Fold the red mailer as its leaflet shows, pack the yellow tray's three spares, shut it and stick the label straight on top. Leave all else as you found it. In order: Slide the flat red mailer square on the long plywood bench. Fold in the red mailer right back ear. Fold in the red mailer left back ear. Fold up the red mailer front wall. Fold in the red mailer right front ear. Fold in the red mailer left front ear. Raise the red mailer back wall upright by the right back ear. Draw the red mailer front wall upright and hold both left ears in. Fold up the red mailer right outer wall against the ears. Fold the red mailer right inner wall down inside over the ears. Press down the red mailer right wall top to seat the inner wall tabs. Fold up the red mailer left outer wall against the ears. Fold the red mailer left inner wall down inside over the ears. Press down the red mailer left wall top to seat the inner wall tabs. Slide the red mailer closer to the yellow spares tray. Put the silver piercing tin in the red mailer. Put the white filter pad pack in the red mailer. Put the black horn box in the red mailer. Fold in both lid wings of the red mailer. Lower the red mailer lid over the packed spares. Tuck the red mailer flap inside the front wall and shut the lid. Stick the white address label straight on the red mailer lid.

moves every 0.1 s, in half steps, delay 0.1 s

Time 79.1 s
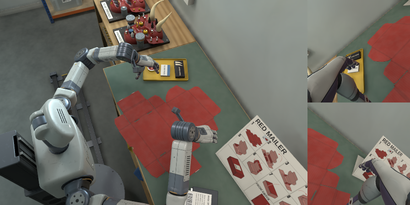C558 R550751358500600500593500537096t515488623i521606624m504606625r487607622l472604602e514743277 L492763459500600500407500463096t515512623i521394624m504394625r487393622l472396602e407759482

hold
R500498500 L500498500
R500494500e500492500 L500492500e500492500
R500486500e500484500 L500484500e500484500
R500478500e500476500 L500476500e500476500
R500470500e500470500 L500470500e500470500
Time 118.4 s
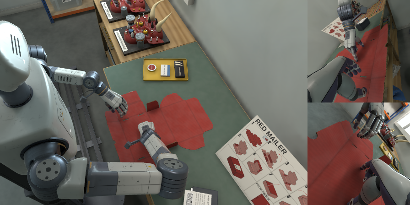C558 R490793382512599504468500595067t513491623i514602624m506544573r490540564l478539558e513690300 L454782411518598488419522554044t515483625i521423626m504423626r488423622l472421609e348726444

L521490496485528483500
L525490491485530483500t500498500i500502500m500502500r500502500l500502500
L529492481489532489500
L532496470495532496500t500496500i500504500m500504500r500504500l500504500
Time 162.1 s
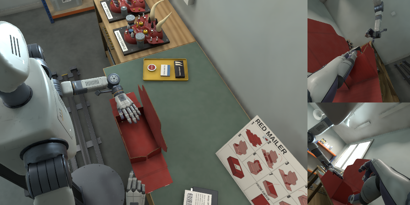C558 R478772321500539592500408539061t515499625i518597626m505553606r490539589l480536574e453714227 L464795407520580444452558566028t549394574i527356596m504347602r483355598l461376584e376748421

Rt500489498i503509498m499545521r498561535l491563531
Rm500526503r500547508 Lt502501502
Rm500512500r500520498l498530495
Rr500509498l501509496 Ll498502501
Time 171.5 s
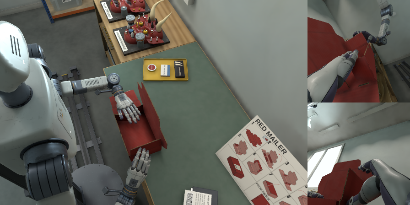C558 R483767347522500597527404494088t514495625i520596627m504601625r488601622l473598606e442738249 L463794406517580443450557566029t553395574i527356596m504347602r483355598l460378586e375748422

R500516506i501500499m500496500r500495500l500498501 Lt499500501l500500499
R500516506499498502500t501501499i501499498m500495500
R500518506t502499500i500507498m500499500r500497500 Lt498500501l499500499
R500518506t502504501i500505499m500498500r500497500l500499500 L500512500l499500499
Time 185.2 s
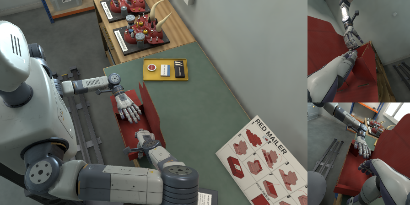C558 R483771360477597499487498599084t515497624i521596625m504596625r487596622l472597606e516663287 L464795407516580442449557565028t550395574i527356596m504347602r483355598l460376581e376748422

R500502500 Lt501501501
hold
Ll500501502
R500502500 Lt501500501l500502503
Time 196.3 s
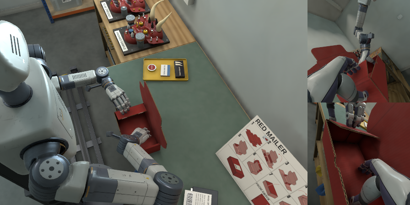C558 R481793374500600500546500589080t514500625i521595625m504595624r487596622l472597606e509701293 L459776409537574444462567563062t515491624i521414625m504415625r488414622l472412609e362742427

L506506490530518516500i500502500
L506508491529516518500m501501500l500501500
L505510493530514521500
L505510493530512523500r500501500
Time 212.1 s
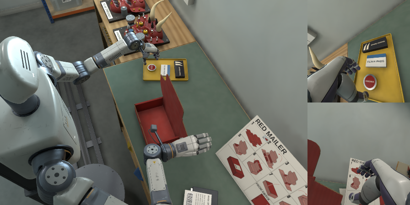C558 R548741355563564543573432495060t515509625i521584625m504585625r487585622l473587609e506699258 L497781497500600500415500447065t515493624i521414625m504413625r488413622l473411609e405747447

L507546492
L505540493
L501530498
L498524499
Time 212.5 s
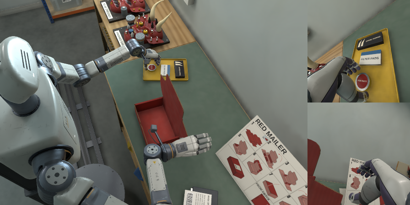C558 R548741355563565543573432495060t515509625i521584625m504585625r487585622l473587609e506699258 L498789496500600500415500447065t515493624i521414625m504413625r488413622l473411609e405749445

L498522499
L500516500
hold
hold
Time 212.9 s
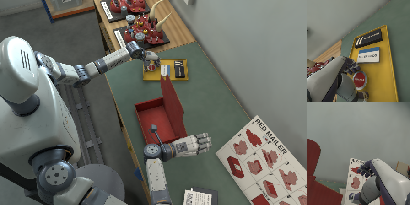C558 R548741355563565543573432495060t515509625i521584625m504585625r487585622l473587609e506699258 L498792496500600501415500447064t515493624i521414625m504413625r488413622l473411609e405749445

Lt500494500i500505500m500505500r500505500l500504500
hold
Lt500494500i500505500m500505500r500505500l500504500
Lt500495500i500505500m500505500r500505500l500504500
Li500505500m500505500r500505500l500504500
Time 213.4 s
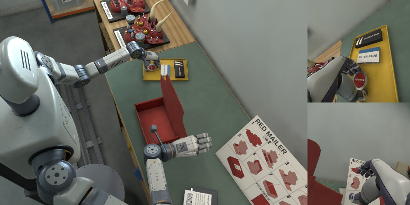C558 R548741355563565543573432495060t515509625i521584625m504585625r487585622l473587609e506699258 L498792496500600500415500447052t515486624i521419625m504419625r488419622l473416609e405749445

Lt500496500i500505500m500505500r500505500l500504500
Lt500501500i500501500m501500500r500505500l500504500
Lt500495500i500501500l500505500
Lt500490499i500504500m500501500
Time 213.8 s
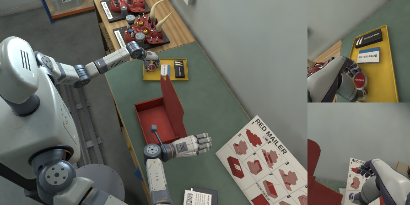C558 R548741355563564543573432495060t515509625i521584625m504585625r487585622l473587609e506699258 L498792496500600500415500447050t515486624i521422625m504421625r488425622l473422609e405749445

Lt501486498i500506499m500503499
Lm500504499
Lt501488498i500508499m500506499r500502500l500502500
Li500509499
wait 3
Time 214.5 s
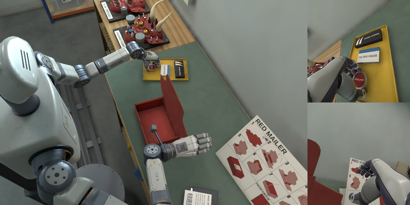C558 R548741355563564543573432495060t515509625i521584625m504585625r487585622l473587609e506699258 L498792496500600500415500447047t515484624i521422625m504421625r488428622l473426609e405749445

L500474500
L498446499
L492420499
L486414492500502500500
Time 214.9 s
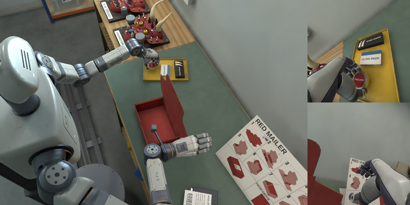C558 R548741355563565543573432495060t515509625i521584625m504585625r487585622l473587609e506699258 L497783496500600501415500447047t515484624i521422625m504421625r488428622l473426609e404748446

L483424483498508499500
L482446469498516499500
L482472454499526502500
L483488441499534502500
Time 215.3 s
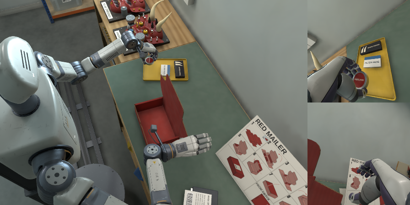C558 R548741355563564543573432495060t515509625i521584625m504585625r487585622l473587609e506699258 L494771489500600500410500456047t515484624i521422625m504421625r488428622l473426609e400747449

L483498435500538500500
L481498434500540500500
L481500434498540499500
L481500434498538499500
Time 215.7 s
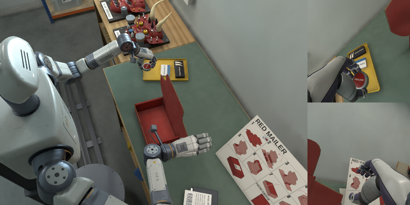C558 R548741355563564543573432495060t515509625i521584625m504585625r487585622l473587609e506699258 L490771476500600501401500483047t515484624i521422625m504421625r488428622l473426609e393748449

L482500432500538500500
L482498432499540502500
L482498432499540502500
L483498435498538499500e486502498
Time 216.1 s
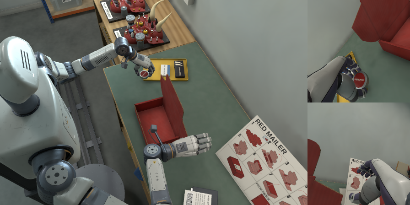C558 R548741355563564543573432495060t515509625i521584625m504585625r487585622l473587609e506699258 L486770462500600501401500511047t515484624i521422625m504421625r488428622l473426609e388748449

L482500432498538499500e488504497
L482500432498540499500e492502499
L483498435500540500500
L483498435499538502500
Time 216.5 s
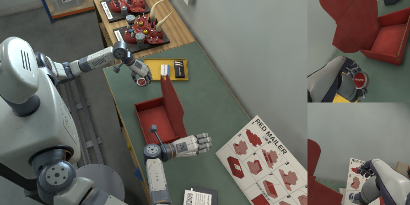C558 R548741355563565543573432495060t515509625i521584625m504585625r487585622l473587609e506700258 L483770448500600500408500538047t515484624i521422625m504421625r488428622l473426609e385748449

L485498431499538502500
L488500428500538500500
L494500424500538500500
L499498418498538499500
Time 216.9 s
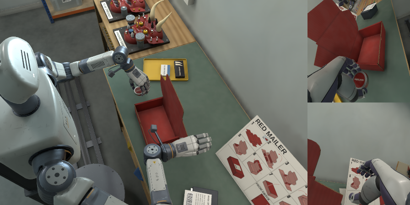C558 R548741355563564543573432495060t515509625i521584625m504585625r487585622l473587609e506700258 L480770434500600501421500562047t515484624i521422625m504421625r488428622l473426609e386748449

L509498409498540499500
L516498401499538502500e555514477
L528498397499536502500e568516469
L537498396500532500500e574514465
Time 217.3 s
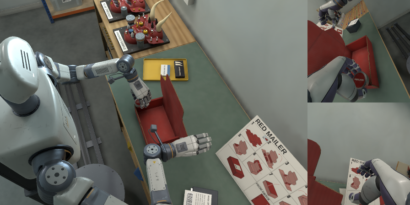C558 R548741355563564543573432495060t515509625i521584625m504585625r487585622l473587609e506699258 L483770414500600500441500581047t515484624i521422625m504422625r488428622l473426609e397750445

L541498398500530500500e578510462
L540500400500528500500e577508458
L538502405498526499500
L533508418498522499500
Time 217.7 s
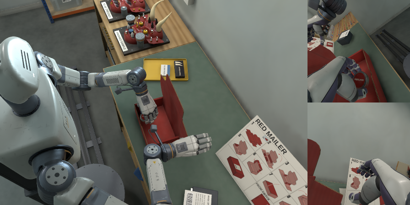C558 R548741355563565543573432495060t515509625i521584625m504585625r487585622l473587609e506700258 L491770393500600500459499591047t515484624i521422625m504422625r488428622l473426609e413752437

L525524443498516499500
L515542467500508500500
L508564486500504500500
L505574493
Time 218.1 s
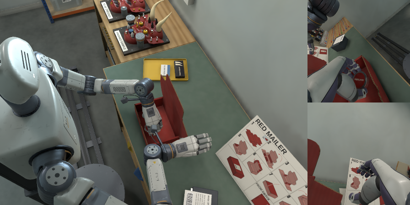C558 R548741355563565543573432495060t515509625i521584625m504585625r487585622l473587609e506700258 L495778384499600500466499594047t515484624i521422625m504422625r488428622l473426609e417753432

L503568499i498507499m501505499
L501552498
L500540500
L500532500t500491499i500506499m501504499
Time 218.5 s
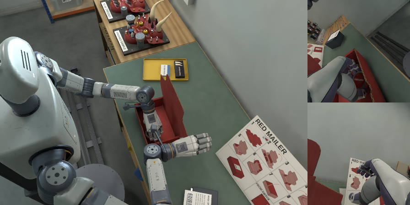C558 R548741355563565543573432495060t515509625i521584625m504585625r487585622l473587609e506700258 L496790384499600500466500594047t515484624i520422625m504421625r488428622l473426609e414755430

L500520500t500497500i500502500m500501500
Lt500501500i500499500m500499500r500499500l500499500
Lt500503500i500497500m500497500r500496500l500496500
Lt500505500i500495500m500495500r500494500l500494500
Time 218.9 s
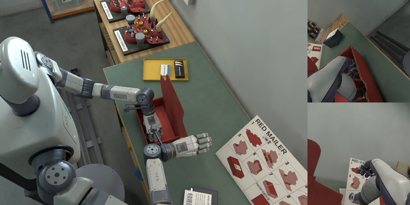C558 R548741355563564543573432495060t515509625i521584625m504585625r487585622l473587609e506700258 L496792384500600500466500594050t515486624i520421625m504420625r488426622l473425609e414755430

Lt500508500i500493500m500492500r500487500l501490500
Lt500505500i500495500m500492500
Lm499493500
Ll500497500
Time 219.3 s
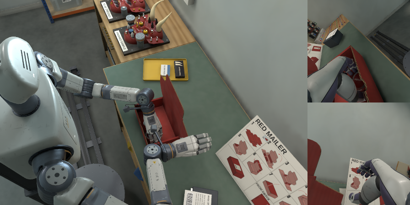C558 R548741355563565543573432495060t515509625i521584625m504585625r487585622l473587609e506700258 L496792384500600500466500594064t515492624i521414625m504412625r488414622l473415609e414755430

Ll499497500
hold
Lm500501500
hold
Lm501502500
hold
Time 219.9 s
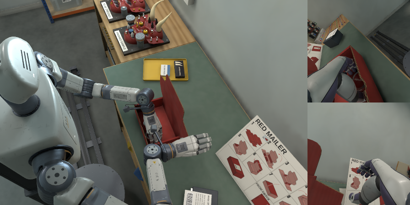C558 R548741355563565543573432495060t515509625i521584625m504585625r487585622l473587609e506700258 L496792384500600500466500594065t515492624i521414625m504411625r488413622l472412609e414755430

Lm500502500
hold
hold
L500476500
L499448502t500502500i500498500m500499500r500498500l500498499
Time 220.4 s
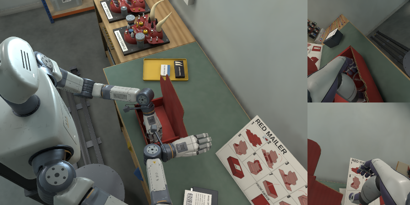C558 R548741355563565543573432495060t515509625i521584625m504585625r487585622l473587609e506700258 L496792384500600500466500594064t515492624i521414625m504413625r488413622l472412609e414755430

L495420502e511492509
L488406504e513492512
L485418511500498500500l500500501
L481444525500494500500
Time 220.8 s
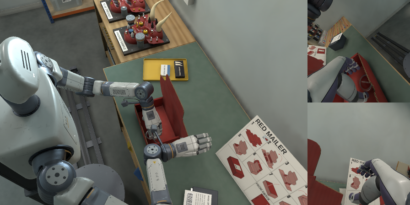C558 R548741355563565543573432495060t515509625i521584625m504585625r487585622l473587609e506700258 L494776385500600500466500594067t515494624i521412625m504412625r488412622l472410608e416753433

L474470550500490500500l500501500
L466488575499486502500
L459498591499482502500l500498499
L456500599500480500500
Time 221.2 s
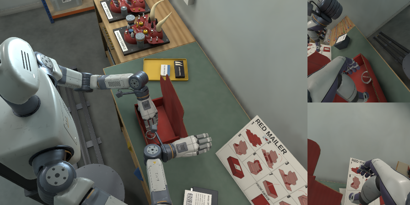C558 R548741355563565543573432495060t515509625i521584625m504585625r487585622l473587609e506700258 L488770396500600500458500591067t515494624i521412625m504412625r488412622l473414610e407752441

L455500602500480500500e423488540
L456500603500480500500l499496499e424484534
L456500603500480500500e426480533
L460500605502478501500
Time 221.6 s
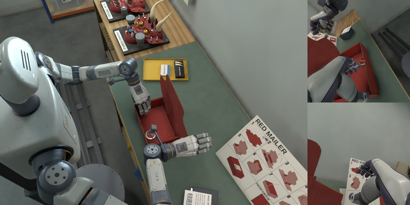C558 R548741355563564543573432495060t515509625i521584625m504585625r487585622l473587609e506699258 L479770417500600500446501584067t515494624i521412625m504412625r488412622l473412610e391748449

L470502607502476501500
L486504609500472500500
L511508606499470502500
L534510602501466503500
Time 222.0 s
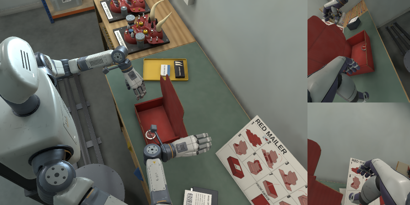C558 R548741355563564543573432495060t515509625i521584625m504585625r487585622l473587609e506700258 L474770439501600500431501573067t515494624i521412625m504412625r488412622l472410609e383744454

L557510594502464501500
L572510585501464498500e558502502
L578510579501466498500e568502497
L580510580502466501500
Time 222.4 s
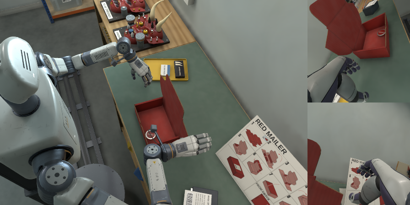C558 R548741355563565543573432495060t515509625i521584625m504585625r487585622l473587609e506700258 L486772458500600499415500553067t515494624i521412625m504412625r488412622l472410609e393743455

L580510580502464501500
L579512577503464499500
L579512577503464499500
L581510578501466498500
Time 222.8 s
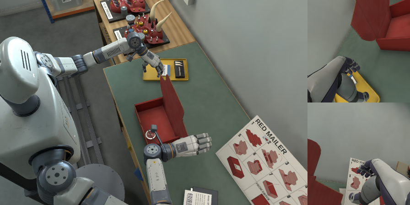C558 R548741355563565543573432495060t515509625i521584625m504585625r487585622l473587609e506700258 L502775475500600500405500531067t515494624i521412625m504412625r488412622l472410609e408740455

L582510580501466498500
L576510574502466501500
L549506545502478501500
hold
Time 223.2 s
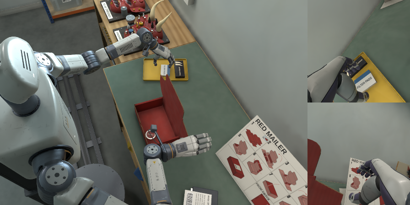C558 R548741355563565543573432495060t515509625i521584625m504585625r487585622l473587609e506700258 L517777490499600499400499508067t515494624i521412625m504412625r488412622l472410609e424733455

hold
hold
L500500500
L501514496
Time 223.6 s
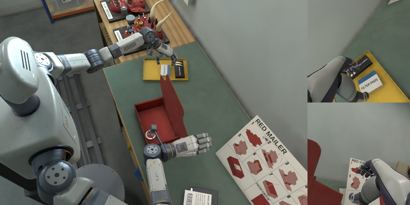C558 R548741355563564543573432495060t515509625i521584625m504585625r487585622l473587609e506700258 L518777491500600499400500506067t515494624i521412625m504412625r488412622l472410609e424733455

L500534489
L499548482
L498550484
L500542489
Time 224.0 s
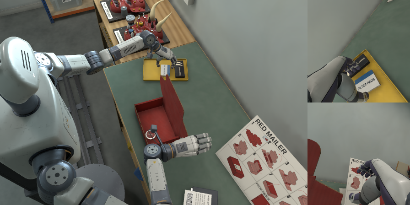C558 R548741355563565543573432495060t515509625i521584625m504585625r487585622l473587609e506700258 L518784489500600500400500506067t515494624i521412625m504412625r488412622l472410609e424736453

L500534494
L501528498
L500526500
L500518500
